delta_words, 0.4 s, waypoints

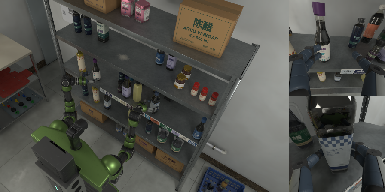R 190 1408 1176, 85 26 46, 48 0 -88, 51, tips 0 -34 144, 12 34 146, -12 34 147. L -333 1351 1411, 59 26 77, 79 0 -61, 79, tips 0 49 146, 12 -47 146, -12 -47 147. Base. Camera 2442, 6 74 67, 100 -8 0

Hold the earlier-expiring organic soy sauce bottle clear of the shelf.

R up 20 near 1 tipaway 0 close 14t500527491i500478494m500476494 L right 0 close 1t500500500i500500500m500500500 B500500500
